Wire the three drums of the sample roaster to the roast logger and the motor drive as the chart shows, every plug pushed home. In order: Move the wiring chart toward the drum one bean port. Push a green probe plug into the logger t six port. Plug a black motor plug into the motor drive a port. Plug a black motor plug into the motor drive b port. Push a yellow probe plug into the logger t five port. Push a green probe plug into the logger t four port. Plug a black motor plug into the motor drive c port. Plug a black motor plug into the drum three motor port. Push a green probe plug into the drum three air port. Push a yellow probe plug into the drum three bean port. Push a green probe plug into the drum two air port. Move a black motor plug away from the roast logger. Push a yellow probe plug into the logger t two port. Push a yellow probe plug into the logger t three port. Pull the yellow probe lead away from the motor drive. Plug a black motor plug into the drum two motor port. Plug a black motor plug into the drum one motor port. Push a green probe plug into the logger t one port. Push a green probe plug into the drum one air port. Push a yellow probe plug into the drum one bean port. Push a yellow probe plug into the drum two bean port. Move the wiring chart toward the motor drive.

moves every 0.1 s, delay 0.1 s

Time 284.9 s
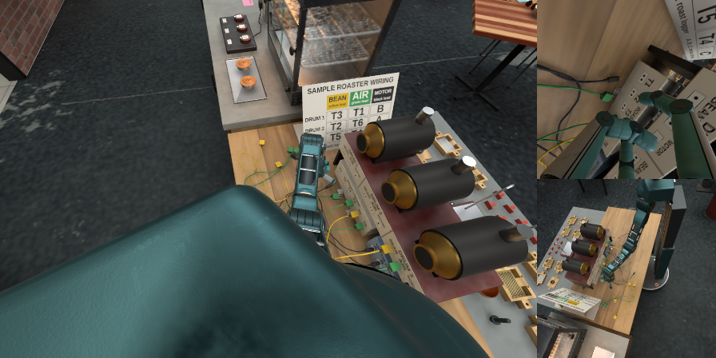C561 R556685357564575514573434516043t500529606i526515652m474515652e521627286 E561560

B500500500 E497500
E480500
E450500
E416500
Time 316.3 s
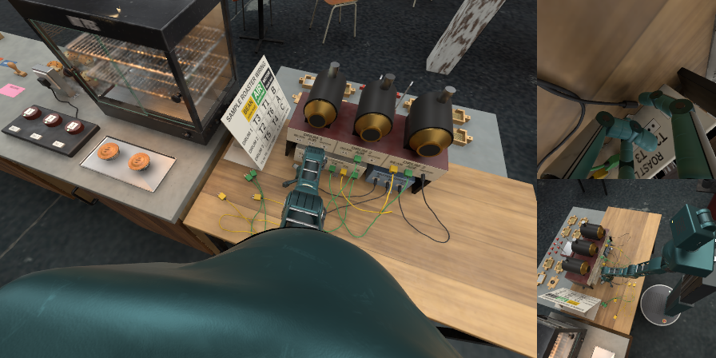C561 R540708372507582557511443581042t500529606i525515652m474515652e521622296 E519560

hold
R500501500
hold
hold
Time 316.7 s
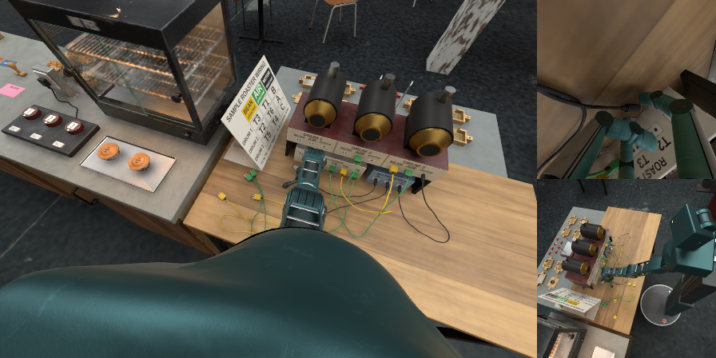C561 R540709372507582557511443581042t500529606i525515652m474515652e521622297 E519560

hold
hold
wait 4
Ri492496502m508496502
Ri485491494m516491494
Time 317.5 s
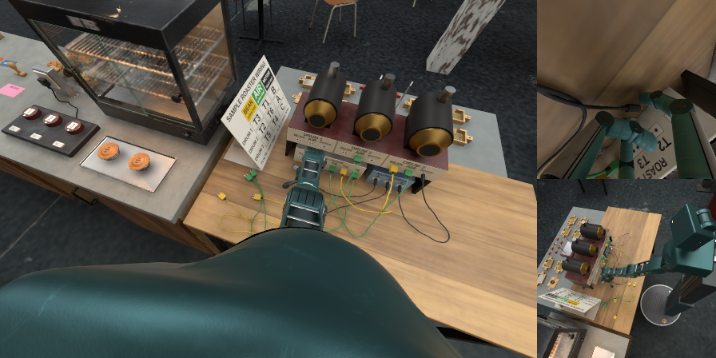C561 R540708372507582557511443581042t500529606i525515652m474515652e521622297 E519560

Ri483490492m517490492
Ri484491491m516491491
Ri487492493m514492492
Ri486492492m514492491
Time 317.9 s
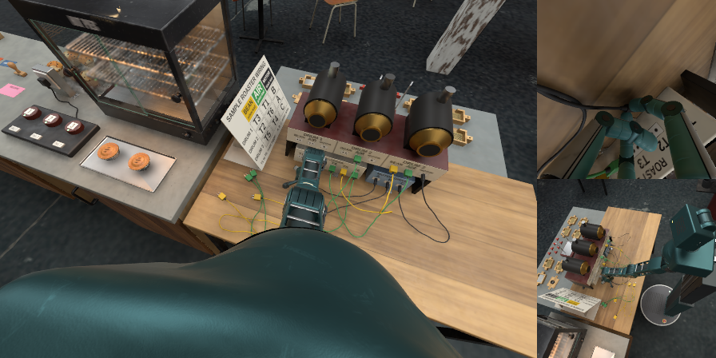C561 R540708372507582557511443581021t500529606i511507648m488507648e521622297 E519560

Ri486492491
Rt500500499
Rt500500498
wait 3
Rt500500501i503502499m497502499
Ri508504499m492504499
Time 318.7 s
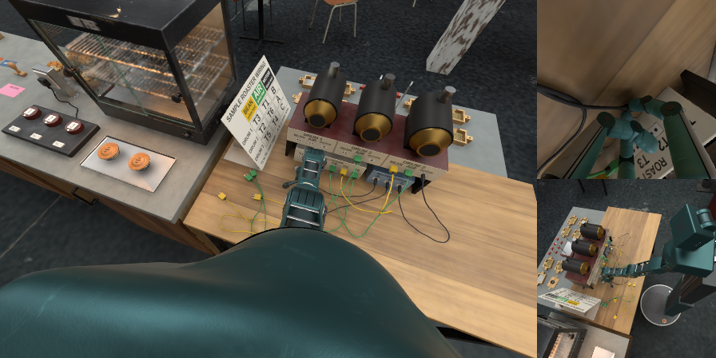C561 R540708372507582557511443581021t500529604i511506648m488507648e521622297 E519560

Rt500500502i508504499m492504499
Ri507504500m493504500
Ri500500503m500500503
Rt500500498i494497502m506496502
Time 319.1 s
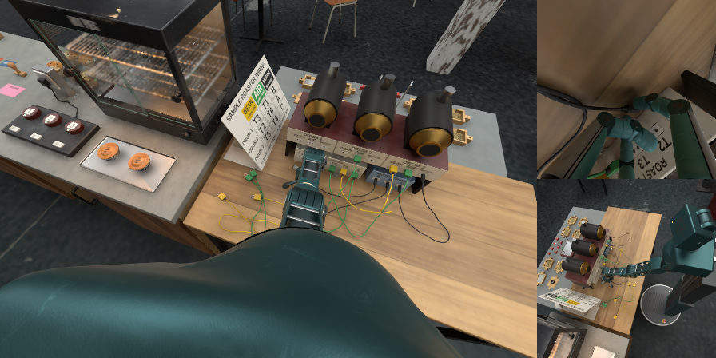C561 R540709372507582557511443581033t500529607i519511648m481511648e521622297 E519560

Ri492496501m508496501
Ri496497502m505497502
Ri499500503m501499503
Ri501501503m500500503
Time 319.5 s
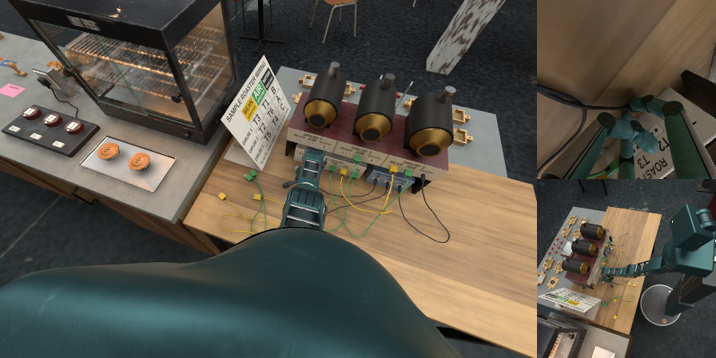C561 R540708372507582557511443581024t500529604i514508651m487508651e521622297 E519560

Rt500500501i500500503m500500503
Ri500500503m499500503
Rt500500502i500500501m498501503
R500503500m497502502
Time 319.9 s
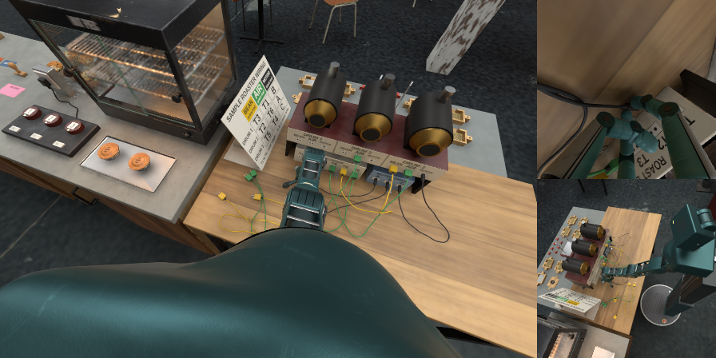C560 R540708372507582557511443581024t500529606i514508654m487507654e521622297 E519560

Ri500500498m496502501
Ri501500497m495503499
Ri500500498m494503499
Rm494503498
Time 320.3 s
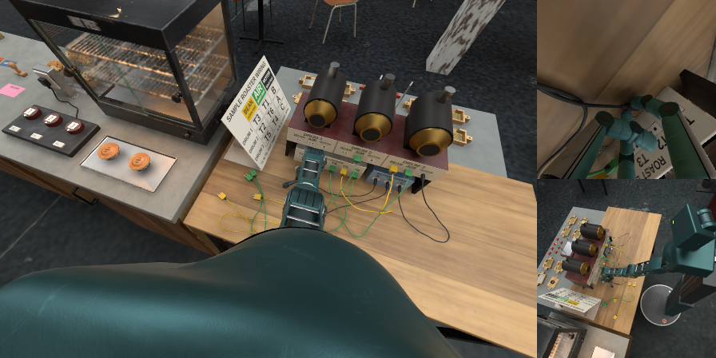C561 R540708372508582557511443581025t500530607i514508652m486508652e521622297 E519560

Ri500500501m496502499
R500500500i500500502m501500500
Ri499499503m503498502
Rm504498501
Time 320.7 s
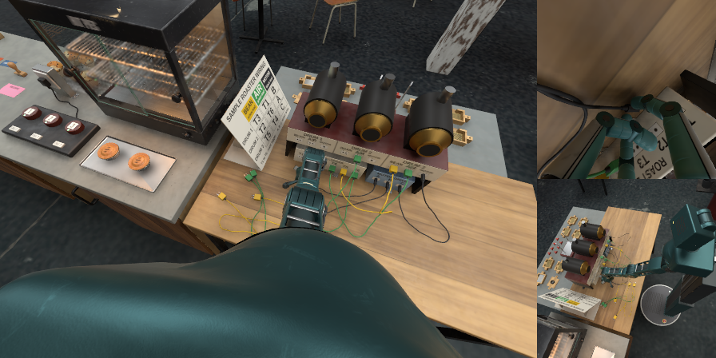C561 R540708372507582557511443581027t500529607i514508652m482510651e521622297 E519560

hold
hold
Ri502501499
Ri503502498
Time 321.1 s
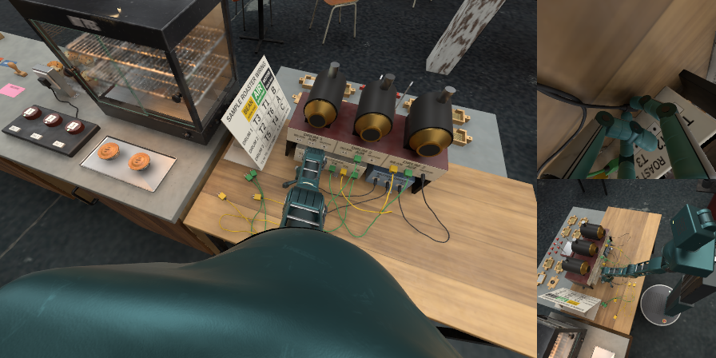C561 R540708372507582557511443581024t500530607i513507653m485509652e521622297 E519560

R501504499i506503498
R500504499500500499500i504503498
R500504498i501501500m501499501
Ri498499501
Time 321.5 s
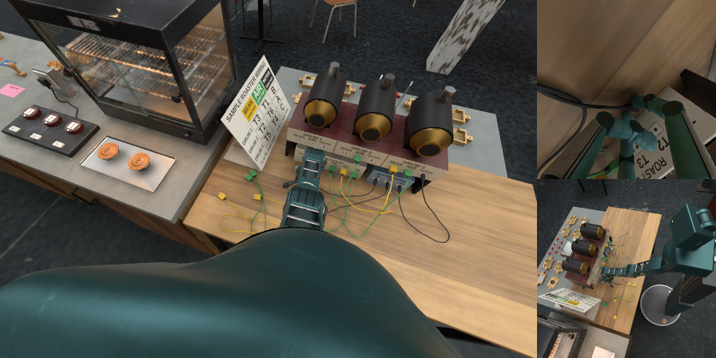C561 R540708372508582557511442581027t500529607i517510651m486508652e521622297 E519560

Ri497498501m501499502
hold
Ri493496501
Ri484491490m501499500
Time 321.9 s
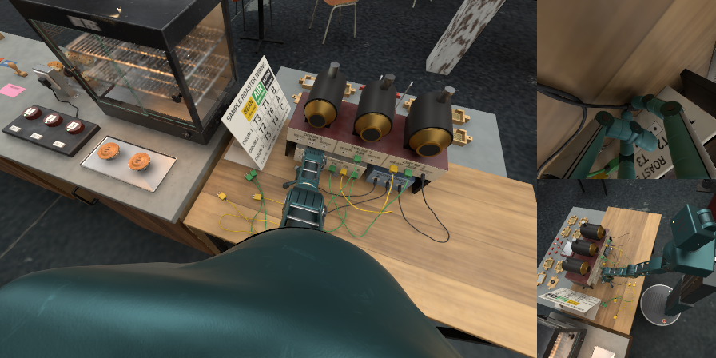C560 R541708373508581558511442581024t500530607i514508652m487507653e521622297 E519560

Ri484491490m516491490
Ri485491491
Ri490494495m517490490
Rm516490490
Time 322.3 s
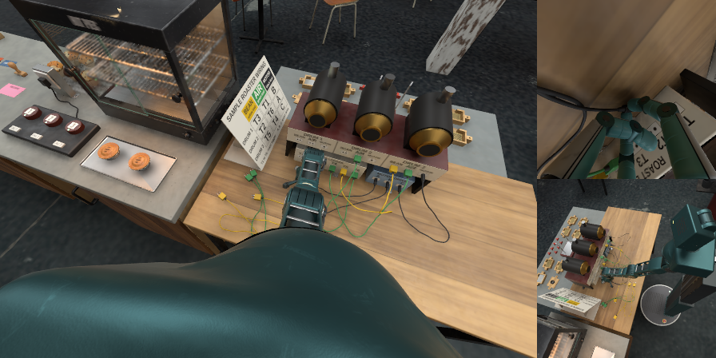C561 R541708373508581558511442581020t500529607i510506650m487507652e521622297 E519560

Ri489495495m516490491
Rt500500498i489495495m516489491
Ri489495495m516489491
Ri489495495m516489491
Ri489495494m515489490
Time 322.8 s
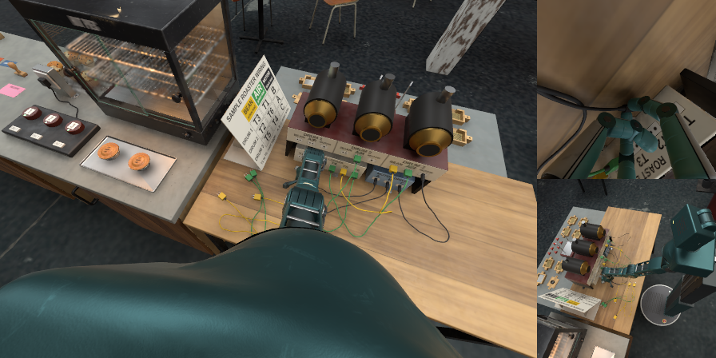C560 R541708373508581558511442581020t500529605i510506651m487507652e521622297 E519560

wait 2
R498502498
R497498498
R493491498499497500500
R489483498500495500500
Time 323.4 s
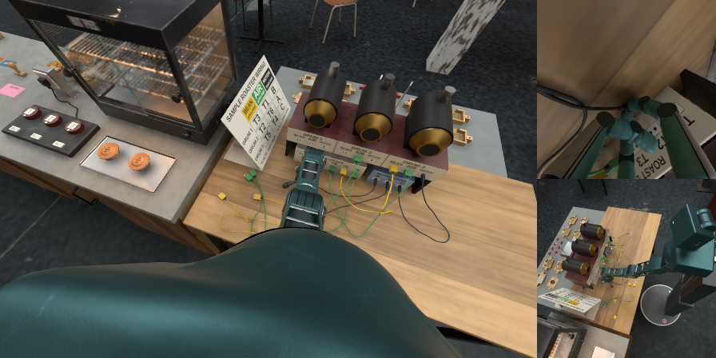C561 R540707372508582557511443581020t500529605i510506651m488507652e520624294 E519560

R482477497501493500500
R476477496501491500500
R469487495500489500500t500499499
R464501495500488500500
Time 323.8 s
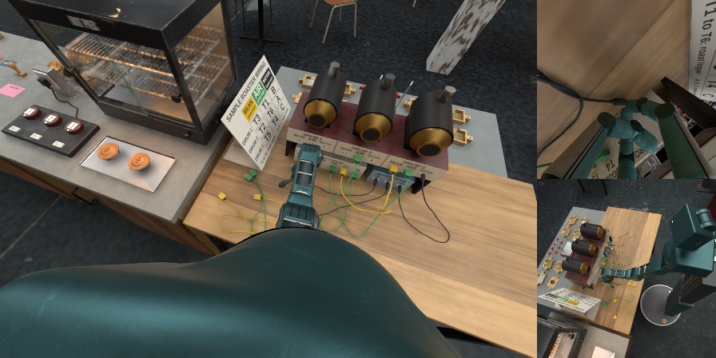C561 R530698370500582558499442582012t500529604i507504649m495503648e515630288 E519560

R472510496500490500500t500500501
R487508499
hold
Rt500500501
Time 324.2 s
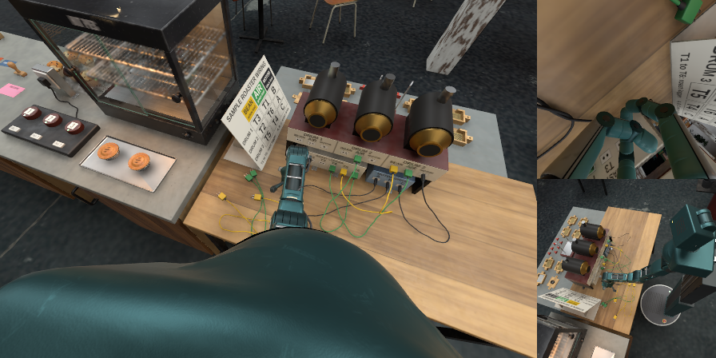C561 R522701369495582557492442581012t500529605i507504649m495503648e513631286 E519560

Rt500500501
R500500500
Rt500500498
Ri509505503m492505504
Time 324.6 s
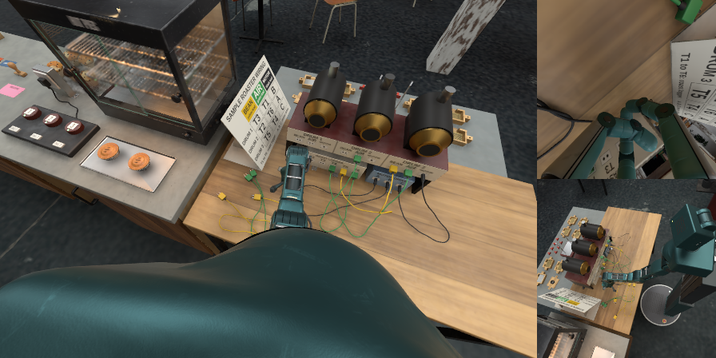C561 R522701369495582558492442581012t500529606i507504649m495503648e513631286 E519560

Ri511507503m488507504
Ri512507503m488507504
Ri508505501m490506502
Rt500500501
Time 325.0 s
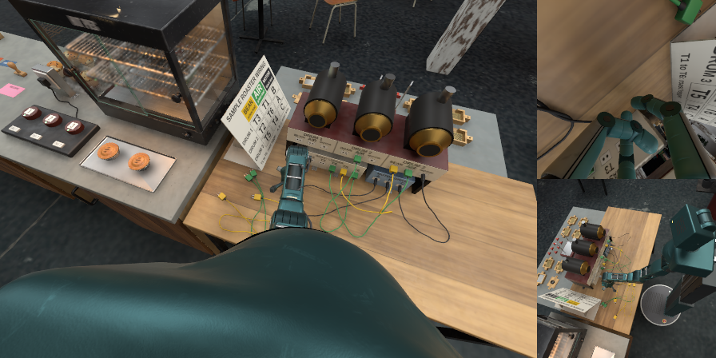C561 R522701369495582558492442581030t500529604i518511652m483510652e513631286 E519560

Ri502501500
Rt500500502
hold
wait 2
R502496500
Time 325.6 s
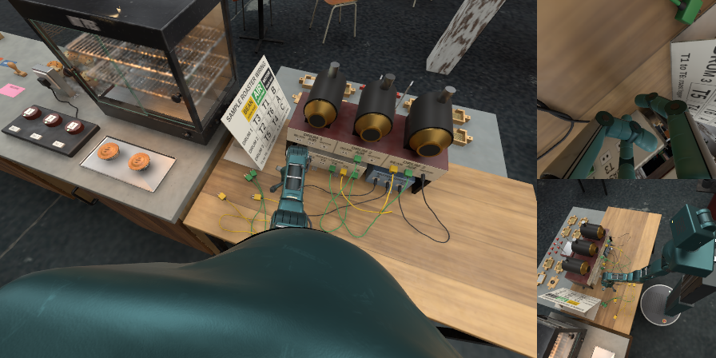C561 R522701369495582558492442581034t500529606i520512652m480512653e513631286 E519560

R506492500501501500500
R515491501504504500500
R524492502506506501500
R528495503506506501500
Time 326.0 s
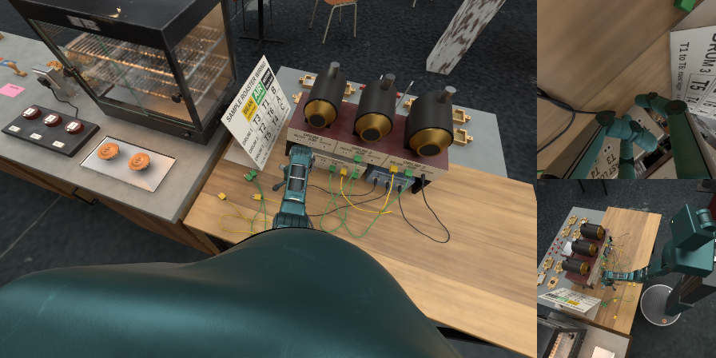C561 R530697370498578563497437578034t500529606i520512652m480512653e515632284 E519560

R527498502505506500500
R521500502504505500500
R515501501503504500500
R509500501
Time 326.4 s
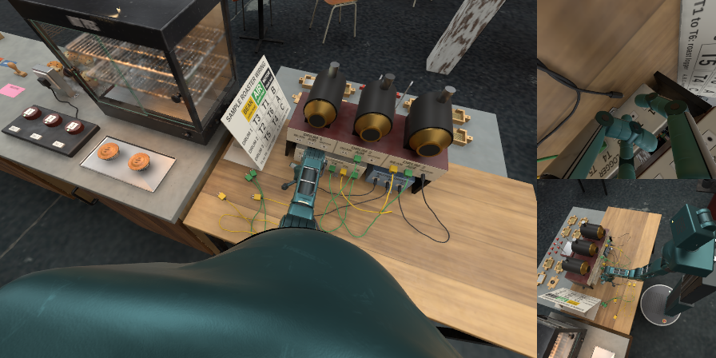C561 R537697371502575566502434575034t500529606i520512652m479512653e518632283 E519560

R505500500501502500500
hold
R501500500
hold
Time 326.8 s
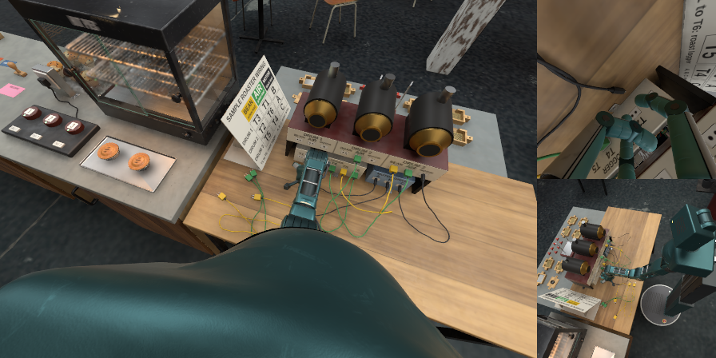C561 R539697371503574567504433574034t500529606i520512652m479512653e518632283 E519560

hold
hold
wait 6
R500504500502500500500
R500509500503501500500
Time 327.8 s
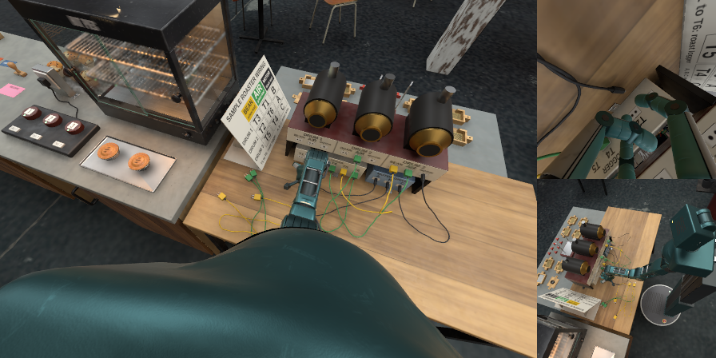C561 R539698371503573568503432573034t500529606i520512652m479512653e518632283 E519560

R499514499503502500500
R499516500504502499500
R499517500
R500516500502500500500
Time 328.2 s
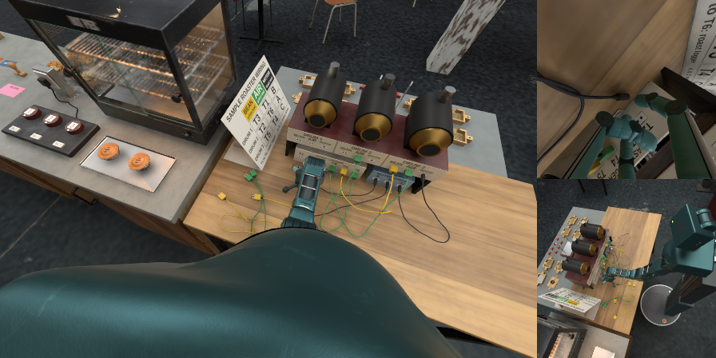C561 R538704371505570571505429570034t500529606i520512652m479512653e518633282 E519560

R500513501
R500510500501501500500
R500506500
R500504499500500500500
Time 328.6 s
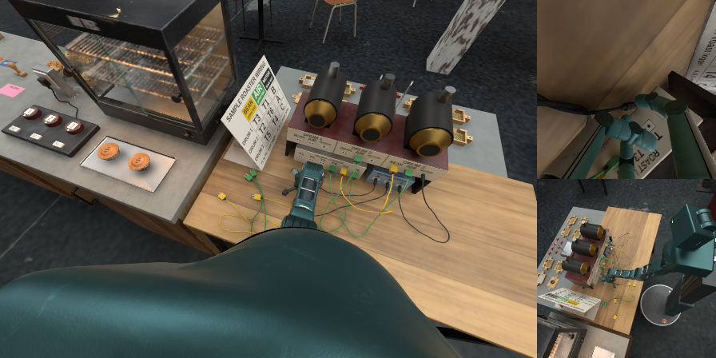C561 R538709371505569572505428569034t500529606i520512652m479512653e518632283 E519560

hold
R500501500
hold
hold
hold
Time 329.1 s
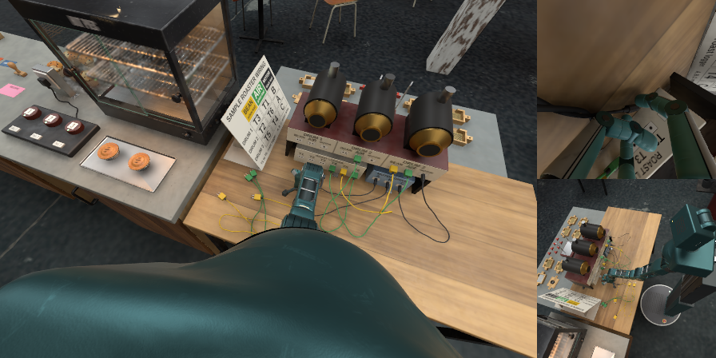C561 R539709371505569572505428569034t500529606i520512652m479512653e518632283 E519560

hold
hold
hold
hold
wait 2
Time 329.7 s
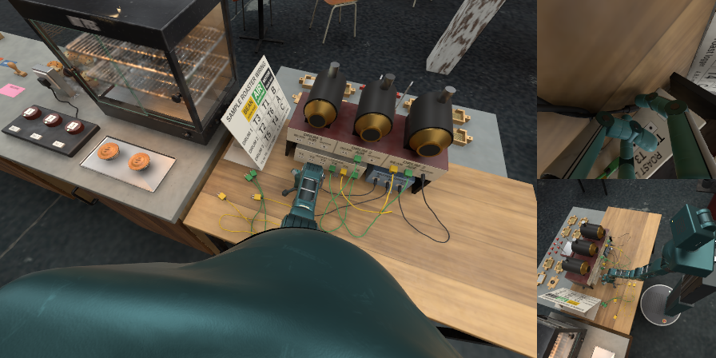C561 R539709371505569572505428569034t500529606i520512652m479512653e518632283 E519560

hold
R500500500500502500500
R500500499500504500500
hold
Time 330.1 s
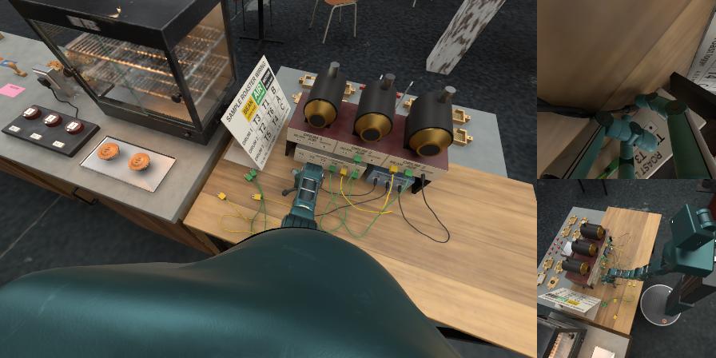C561 R539709371506569572506428569034t500529606i520512652m479512653e518632283 E519560

hold
hold
hold
hold
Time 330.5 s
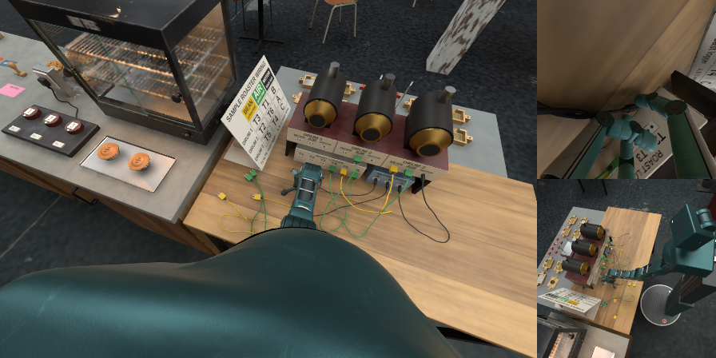C561 R539709371508569572507428569034t500529606i520512652m479512653e518632283 E519560

hold
hold
hold
R500500500501502500500
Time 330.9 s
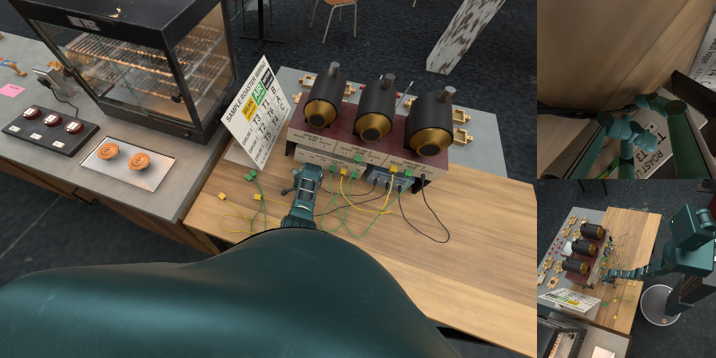C561 R539709371508569572507428569034t500529606i520512652m479512653e518632283 E519560

R500501500501504500500
R500501500500504500500
R500500500
R500500500500500500500
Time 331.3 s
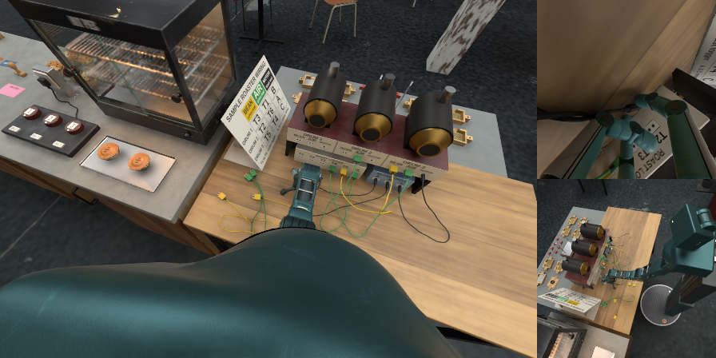C561 R539709371511569572510428568034t500529606i520512652m479512653e517632283 E519560

hold
hold
hold
hold
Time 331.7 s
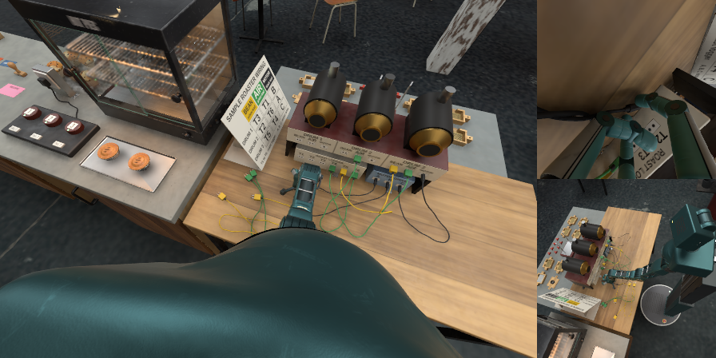C561 R539709371511569572510428568034t500529606i520512652m479512653e517633283 E519560

hold
hold
hold
hold
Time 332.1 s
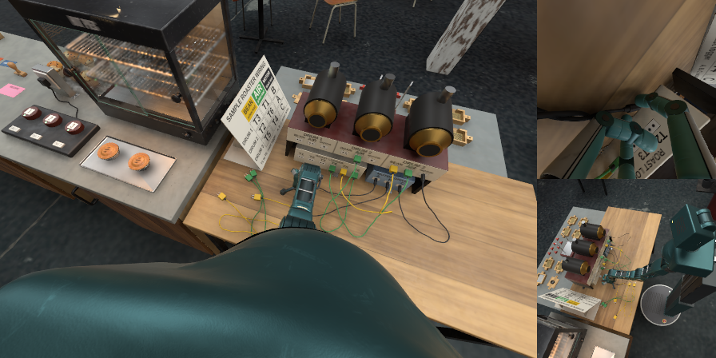C561 R539709371511569572510428568034t500529606i520512652m479512653e517633283 E519560

hold
R499500500500502500500
R498499499500504500500
hold
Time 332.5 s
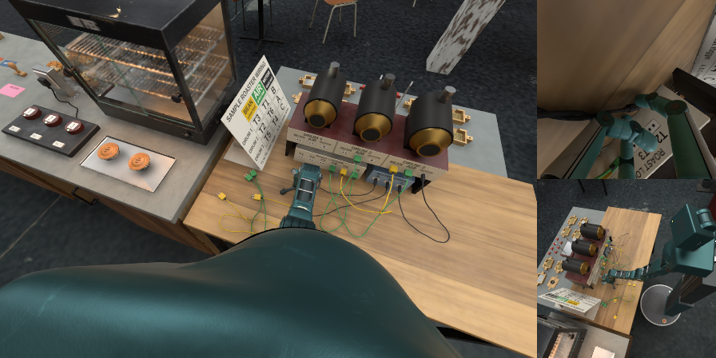C561 R539709371512569571512428568034t500529606i520512652m479512653e517633282 E519560

R499500500
hold
hold
hold
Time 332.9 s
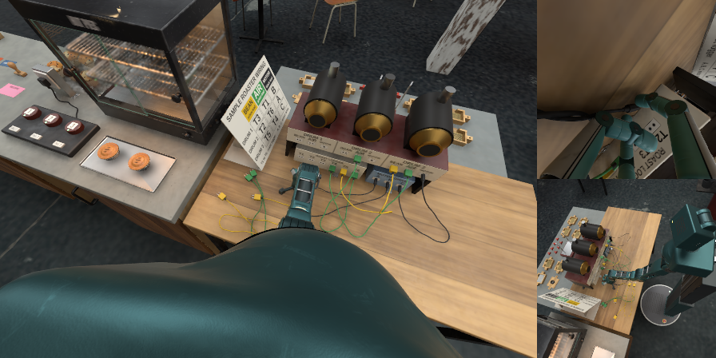C561 R538709371513569571513428568034t500529606i520512652m479512653e516633282 E519560

hold
hold
hold
hold
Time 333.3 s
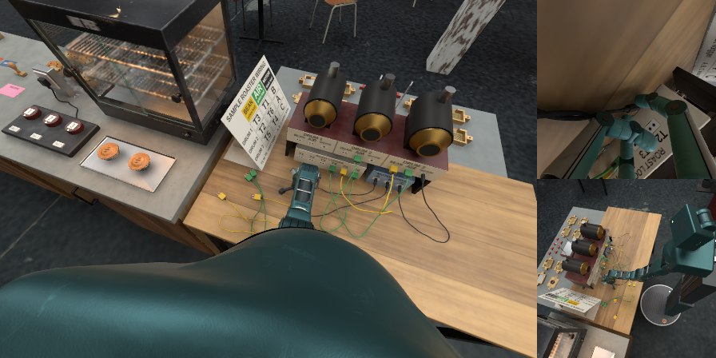C561 R538709371513569571513428568034t500529606i520512652m479512653e516633282 E519560

hold
hold
hold
hold
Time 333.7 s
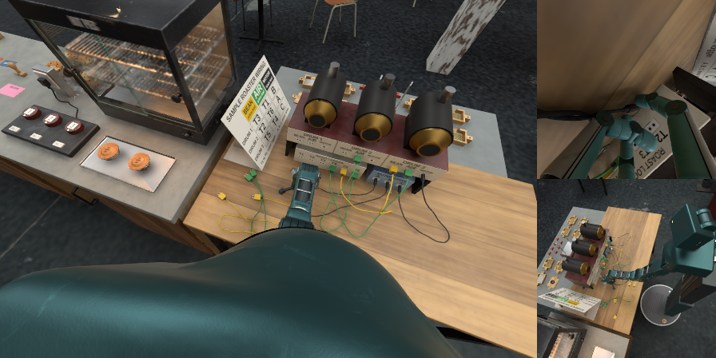C561 R538709371513569571513428568034t500529606i520512652m479512653e516633282 E519560

R500500500500502500500
R499500499500504500500
hold
hold
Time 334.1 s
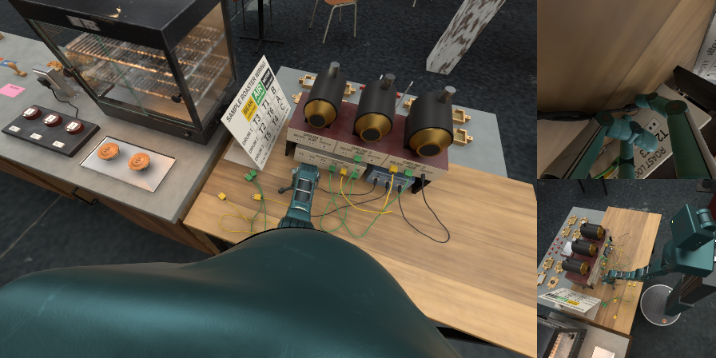C561 R538709371515569571515428567034t500529606i520512652m479512653e516633282 E519560

hold
Ri495497501m505497500
Ri487492495m514492494
Ri484491491m516491491
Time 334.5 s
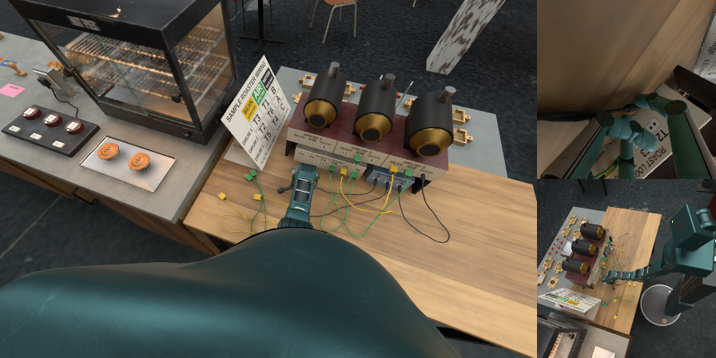C561 R538709370515569571515428567031t500529606i518510653m482511653e516633282 E519560

Ri484491490m516491490
Ri485491490m515491490
Ri485491489m515491489
hold
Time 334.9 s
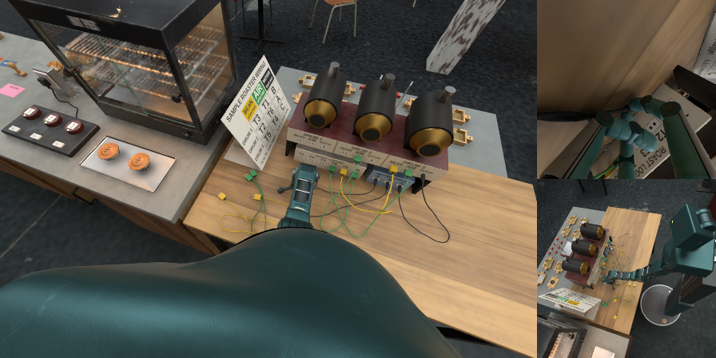C561 R538709370515569571515428567020t500529606i511507649m489507649e516633282 E519560

Rt500500499i485491490
Rt500500498m515491490
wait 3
R498494500
R495488500500498500500
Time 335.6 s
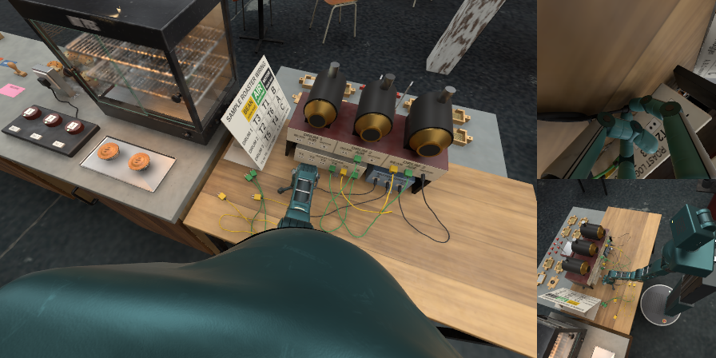C561 R538708370515569571515428568020t500529604i511507649m489507649e516633281 E519560

R488479499500493499500
R480475497501488500500
R471481497501484500500
R466493497500481500500
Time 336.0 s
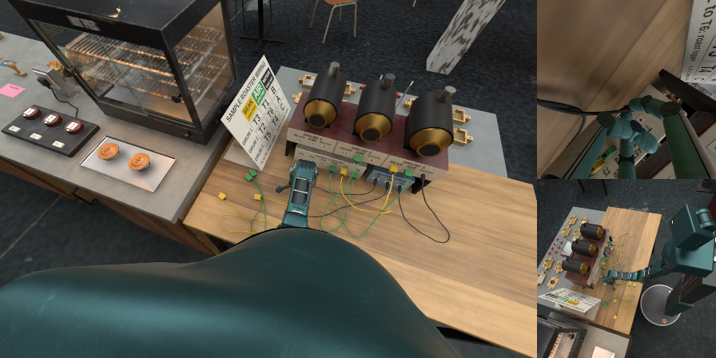C561 R530700370505569572504427569020t500529604i511507649m489507649e513636276 E519560

R469508497500483500500
R476519498499486500500
R484522498499490500500
R491516500500494500500
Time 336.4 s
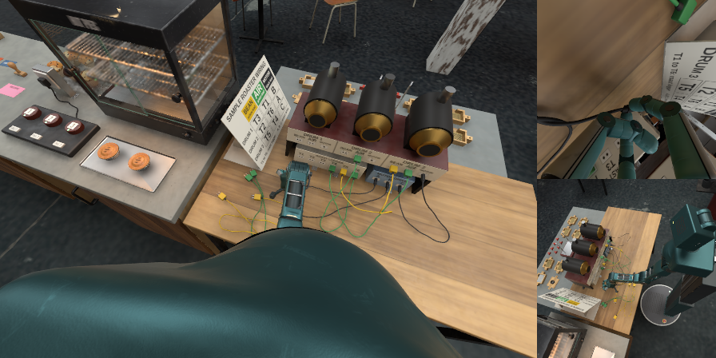C561 R519705368491570571490428569020t500529604i511507649m489507649e511636277 E519560

R496510500
R498505500500499500500
hold
R500501499
